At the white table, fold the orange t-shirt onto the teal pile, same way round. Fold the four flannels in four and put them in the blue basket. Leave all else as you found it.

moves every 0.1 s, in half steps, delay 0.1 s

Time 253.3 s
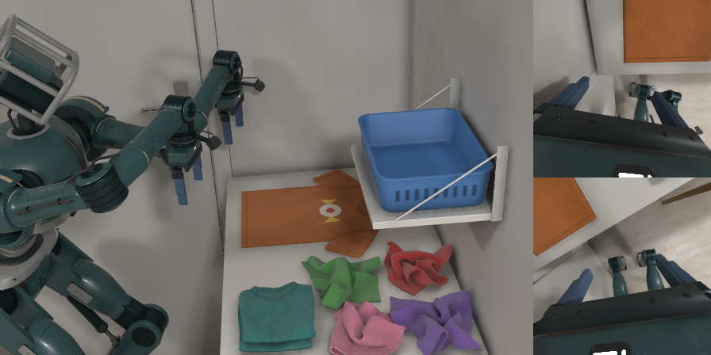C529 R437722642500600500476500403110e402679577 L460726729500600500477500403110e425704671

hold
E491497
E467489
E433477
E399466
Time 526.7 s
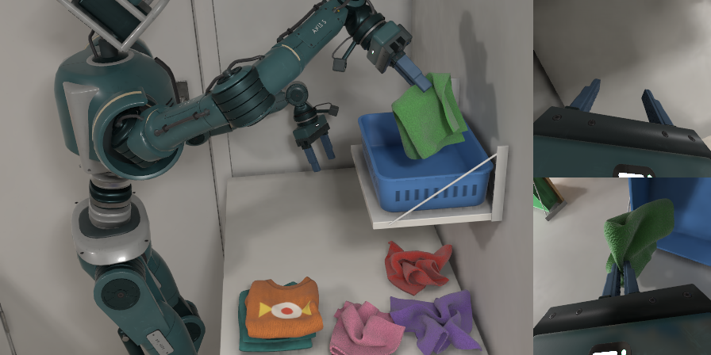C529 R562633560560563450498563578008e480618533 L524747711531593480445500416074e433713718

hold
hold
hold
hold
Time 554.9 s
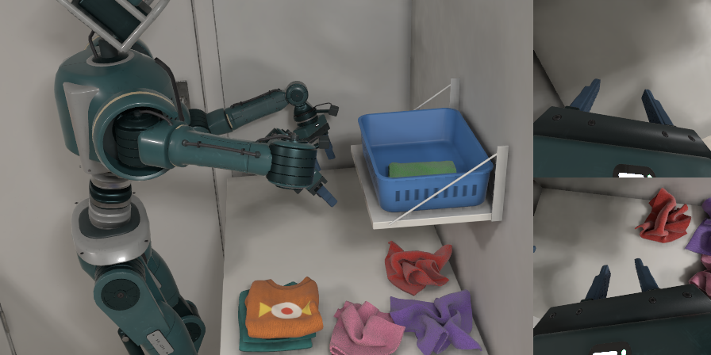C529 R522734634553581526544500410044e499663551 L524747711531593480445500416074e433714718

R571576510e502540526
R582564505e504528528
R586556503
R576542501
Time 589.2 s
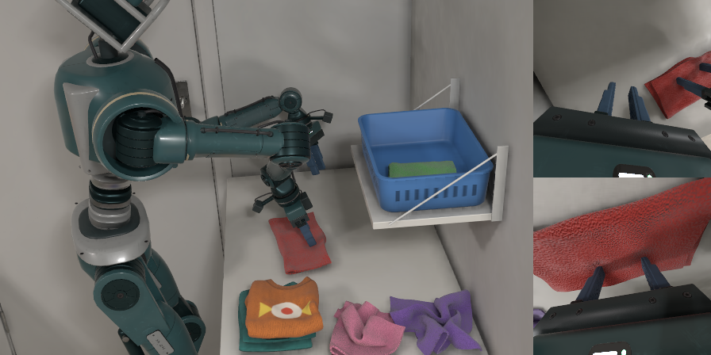C529 R508772657535594506484500599063e498673597 L519749706531593480445500416024e429718714

R500506498500500502497
hold
R500506498500500500497
hold
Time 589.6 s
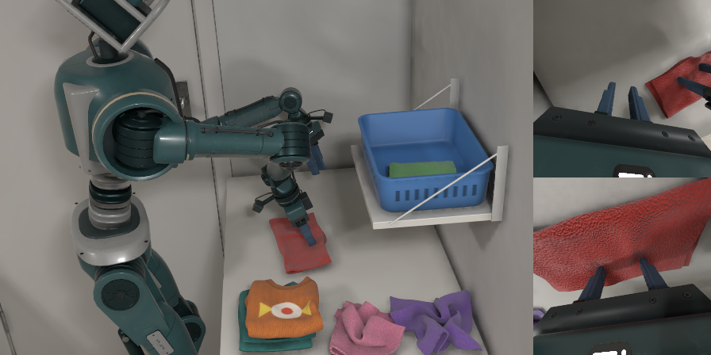C529 R508772657534594506483500599057e498673597 L519749706531593480445500416024e429718714

R500508498500500500497
hold
R500506498500500502497
hold
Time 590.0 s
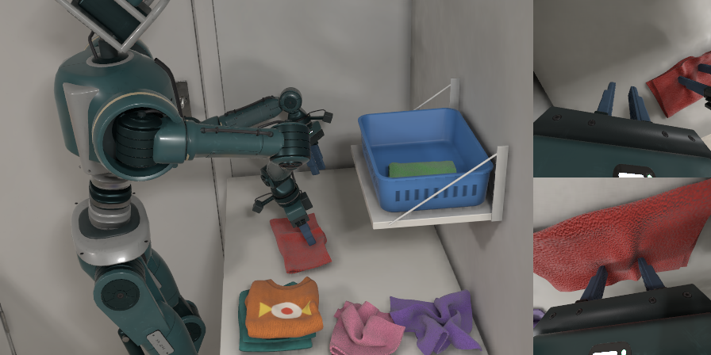C529 R508772657534594506483500599053e498673596 L519749706531593480445501416024e429718714

R500508500500502500497
hold
R500506498500500500497
hold
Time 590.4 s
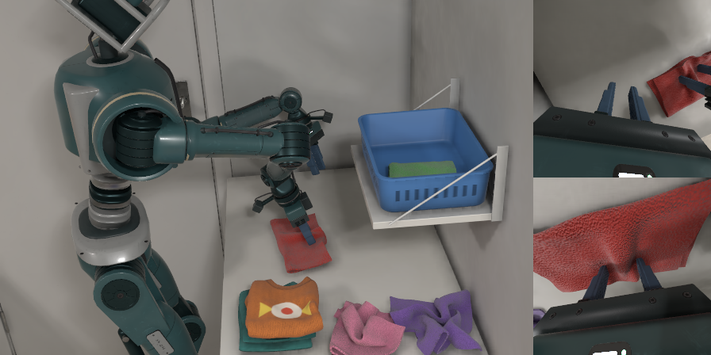C529 R508772657534594506484500599048e498673597 L519749706531593480445501416024e429718714

R500508498500500502497
hold
R500506498500500500497
hold
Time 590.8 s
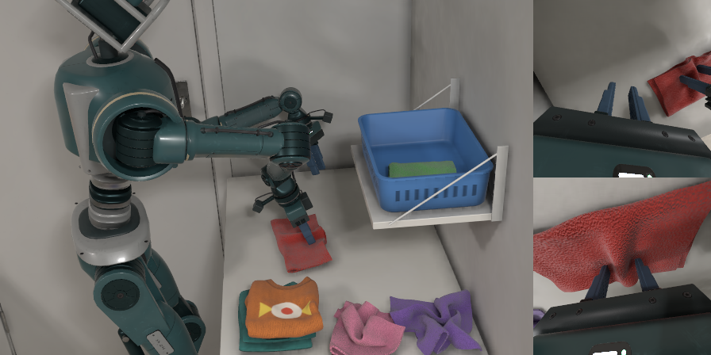C529 R508772657534594506484500599043e498673596 L519749706531593480445500416024e429718714

R500508498500500500497
hold
R500506498500500502497
hold
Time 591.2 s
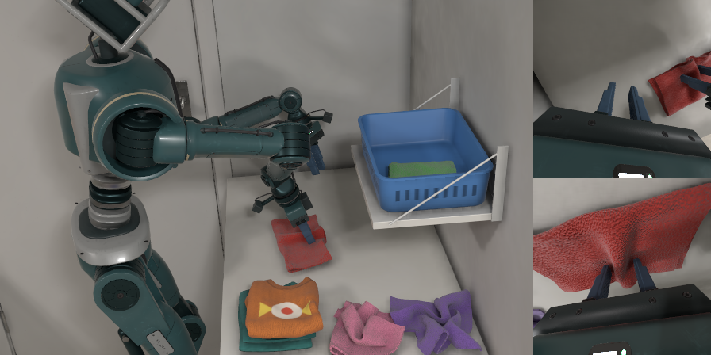C529 R508772657534594506484500599038e498673596 L519749706531593480445500416024e429718714

R500508500500500500497
hold
R500506498500500500497
hold
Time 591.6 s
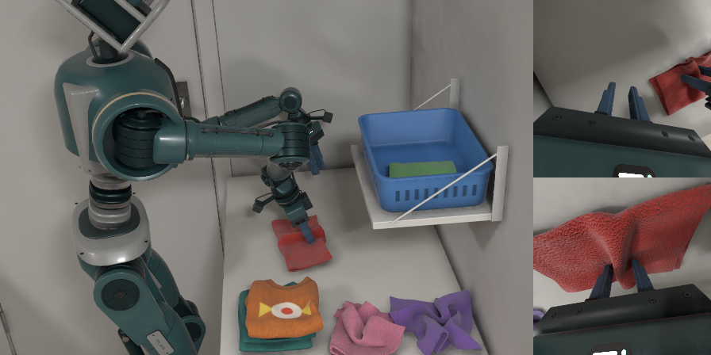C529 R508772657534594506483500599033e498673596 L519749706531593480445501416024e429718714

R500508498500502502497
hold
R500506498500500500497
hold
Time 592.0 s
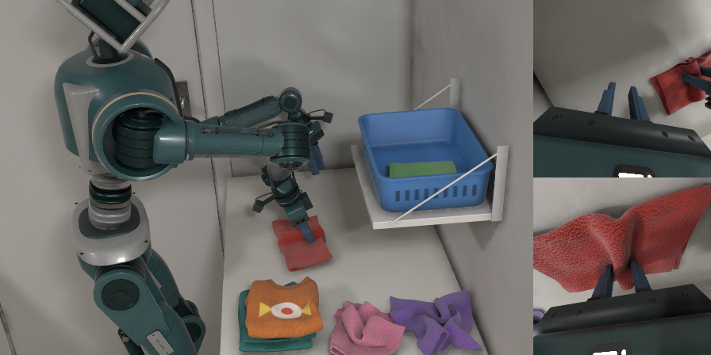C529 R508772657534594506484499599028e498673596 L519749706531593480445500416024e429718714

R500508498500500500497
hold
R500508500500500500497
hold
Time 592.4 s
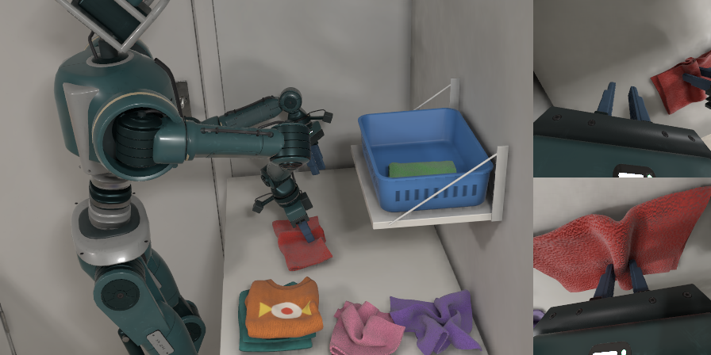C529 R508772657534594506484499599024e498673596 L519749706531593480445500416024e429718714

R500506498500500502497
hold
R500508498500500500497
hold
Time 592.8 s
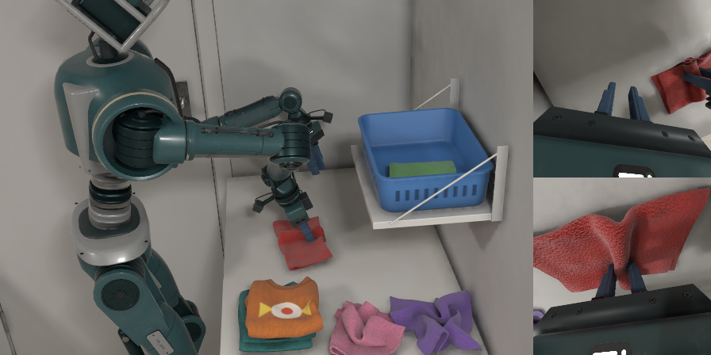C529 R508772657534594507483499599020e499673596 L519749706531593480445500416024e429718714

R500508498498500500497
hold
R500506498
hold
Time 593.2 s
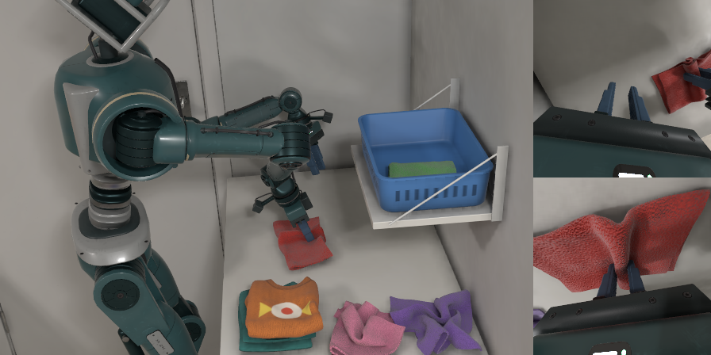C529 R508772657534594506483500599019e498673596 L519749706531593480445500416024e429718714

R500508498500502502497
hold
R500508498500500500500
hold
hold
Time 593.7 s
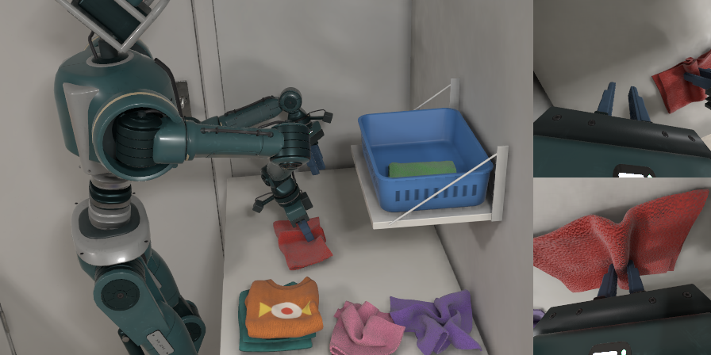C529 R508772657534594506484499599018e498673596 L519749706531593480445500416024e429718714

R500506498500500502491
R500506498498500502491e499508494
R500506498498500502493e497514494
R500506498500500502493e498508496 L500500500
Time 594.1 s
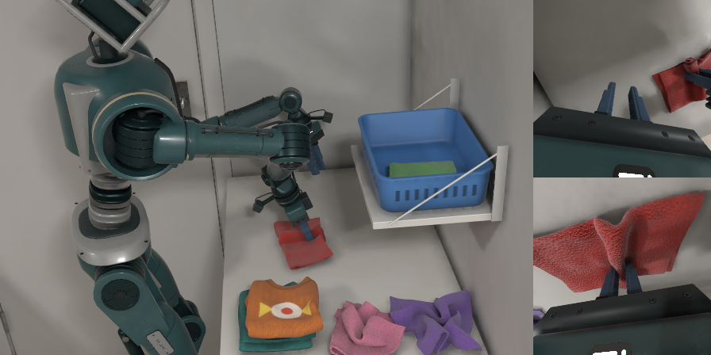C529 R508772657534594506483500599012e498674596 L519749706531593480445500416024e429718714

R500506498500500502494e498506500
Re500502502
hold
hold
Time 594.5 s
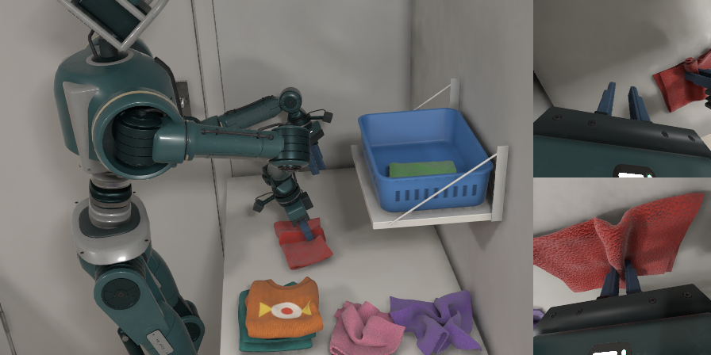C529 R508772657533594506483500599012e498674595 L519749706531593480445500416024e429718714

hold
hold
R500494500
R500480500
R500462502500502498500
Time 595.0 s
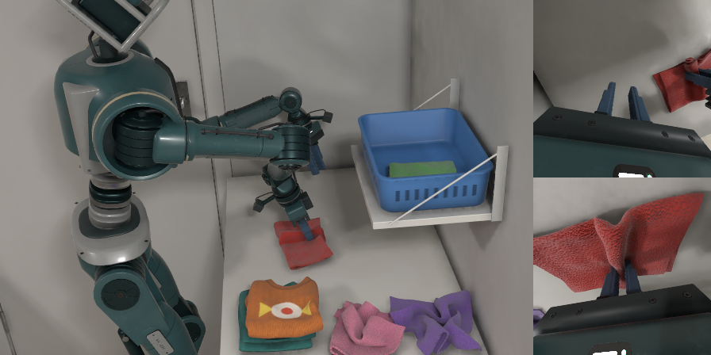C529 R508771657533594506483500599012e499672595 L519749706531593480445500416024e429718714

R500448504
R499442508500500502500
R499444508497500506500
R497444510497500508500
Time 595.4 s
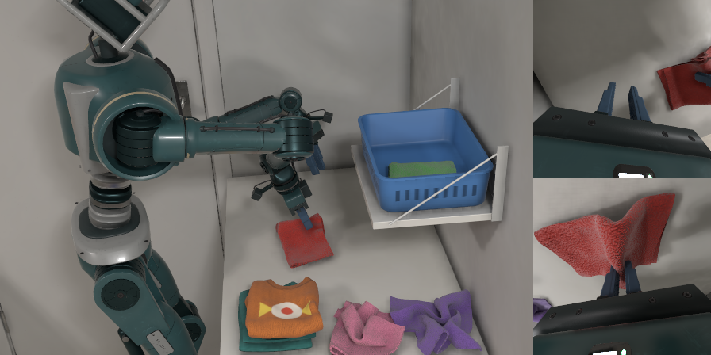C529 R507759658532595505484500599011e501665594 L519749706531593480445500416024e429718714

R497444512499500510500
R497446514499500510500
R499444514499500508500
R499446516497500508500
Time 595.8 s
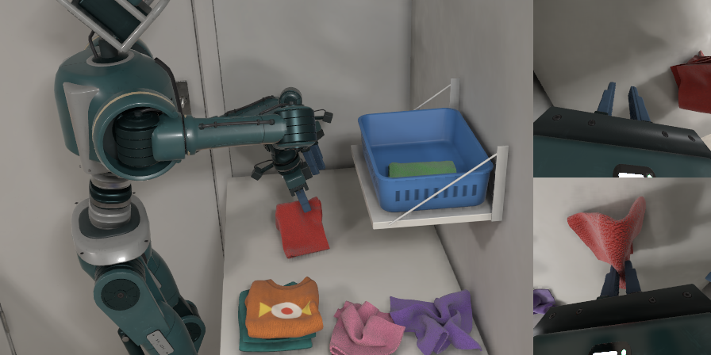C529 R507747661526596505484500599011e502659593 L519749706531593480445500416024e429718714

R498448518497500508500
R496458518499500508500e499476506
R499470512499500506500e499478506
R499484506e499488506
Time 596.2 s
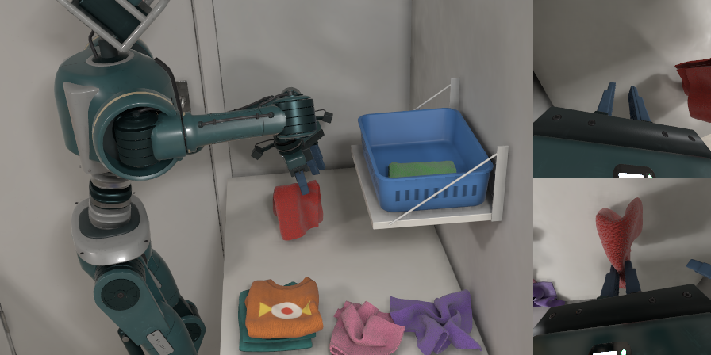C529 R507738664521598503484500599011e501654594 L519749706531593480445500416024e429718714

Re500496504
hold
hold
hold
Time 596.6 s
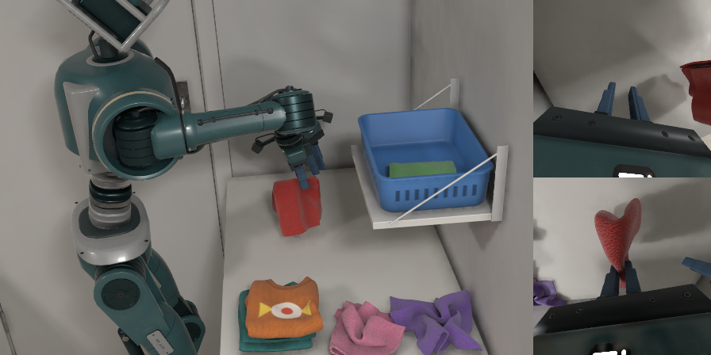C529 R506737664521598503484500599011e501653594 L519749706531593480445500416024e429718714

hold
hold
hold
hold
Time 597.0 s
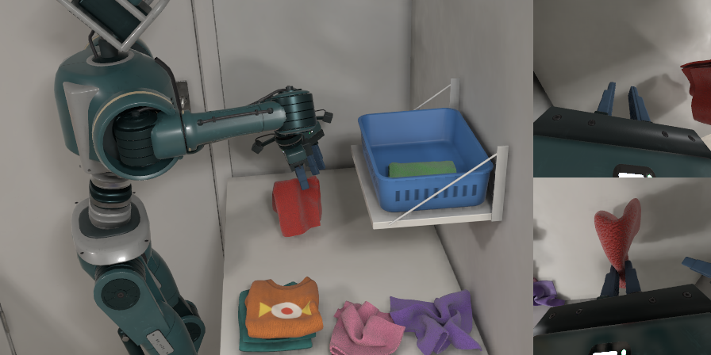C529 R506738664521598503484500599011e501653594 L519749706531593480445500416024e429718714

R503482492504502498500
R505462484506502497500
R508436475510504495500
R511420467513504493500
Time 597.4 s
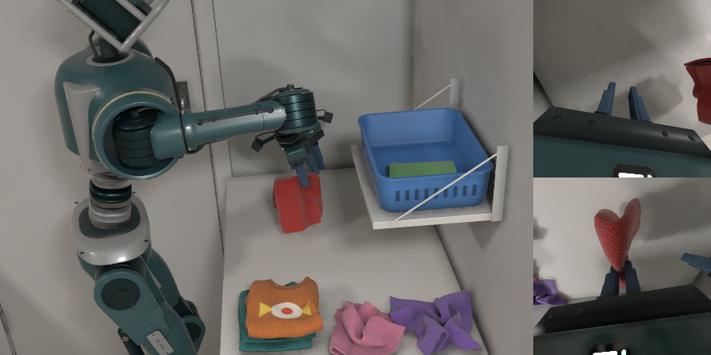C529 R507732662523597506484497599011e502649588 L519749706531593480445500416024e429718714

R513412463515504491500
R513412463515506491500
R513410463515506491500
R513410463515506491500e488456427
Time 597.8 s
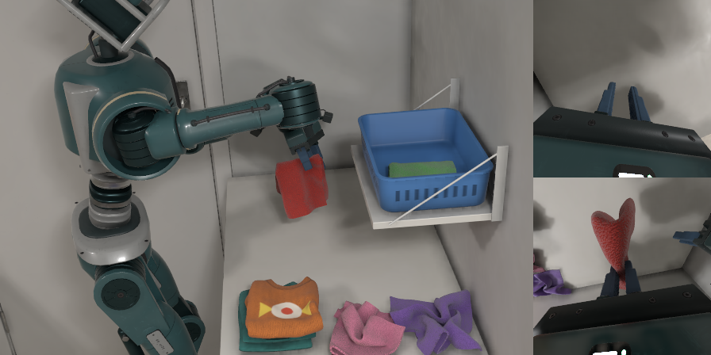C529 R510714655529594516488487598011e502639573 L519749706531593480445500416024e429718714

R513412463515504491500e482454428
R513412465515504491500
R513410463515506493500
R513410463517506493500
